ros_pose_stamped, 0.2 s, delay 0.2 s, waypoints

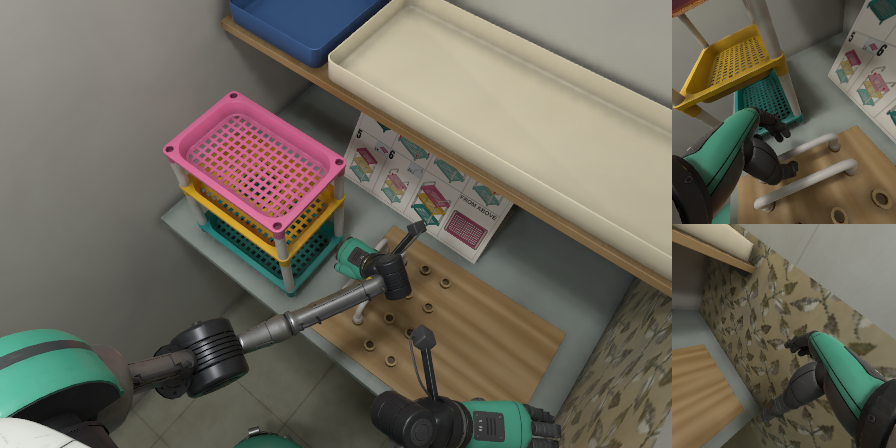R 421 -167 323, 30 -19 -94, 56 -76 33, 96, tips 15 -12 123, 21 106 124, 4 106 125, -13 107 122, -28 104 102. L 558 212 110, 30 2 -95, 10 -99 1, 39, tips 15 -20 124, 24 -73 126, 7 -73 125, -10 -40 66, -22 -39 60. Camera 170 -72 1094, 36 34 -87, 68 -73 0
right_pose: {position: {x: 0.4210, y: -0.1673, z: 0.3227}, orientation: {x: 0.931, y: 0.319, z: 0.114, w: 0.139}}
right_gripper: {position: 0.0960}
right_thumb: {thumb_x: 0.0150, thumb_y: -0.0121, thumb_z: 0.1231}
right_index: {index_x: 0.0211, index_y: 0.1057, index_z: 0.1242}
right_middle: {middle_x: 0.0040, middle_y: 0.1064, middle_z: 0.1253}
right_ring: {ring_x: -0.0125, ring_y: 0.1067, ring_z: 0.1216}
right_little: {little_x: -0.0281, little_y: 0.1044, little_z: 0.1022}
left_pose: {position: {x: 0.5580, y: 0.2116, z: 0.1098}, orientation: {x: -0.987, y: -0.050, z: -0.150, w: 0.004}}
left_gripper: {position: 0.0387}
left_thumb: {thumb_x: 0.0152, thumb_y: -0.0196, thumb_z: 0.1241}
left_index: {index_x: 0.0238, index_y: -0.0730, index_z: 0.1257}
left_middle: {middle_x: 0.0067, middle_y: -0.0735, middle_z: 0.1254}
left_ring: {ring_x: -0.0100, ring_y: -0.0400, ring_z: 0.0661}
left_little: {little_x: -0.0216, little_y: -0.0392, little_z: 0.0599}

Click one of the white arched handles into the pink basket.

right_pose: {position: {x: 0.4241, y: -0.1713, z: 0.3222}, orientation: {x: 0.931, y: 0.320, z: 0.114, w: 0.136}}
right_thumb: {thumb_x: 0.0149, thumb_y: -0.0120, thumb_z: 0.1231}
right_index: {index_x: 0.0211, index_y: 0.1056, index_z: 0.1242}
right_ring: {ring_x: -0.0126, ring_y: 0.1067, ring_z: 0.1216}
left_pose: {position: {x: 0.5609, y: 0.2096, z: 0.0925}, orientation: {x: -0.988, y: -0.048, z: -0.148, w: 0.007}}
left_gripper: {position: 0.0297}
left_thumb: {thumb_x: 0.0152, thumb_y: -0.0230, thumb_z: 0.1241}
left_index: {index_x: 0.0238, index_y: -0.0674, index_z: 0.1249}
left_middle: {middle_x: 0.0067, middle_y: -0.0685, middle_z: 0.1254}
left_ring: {ring_x: -0.0101, ring_y: -0.0400, ring_z: 0.0663}
left_little: {little_x: -0.0212, little_y: -0.0393, little_z: 0.0590}
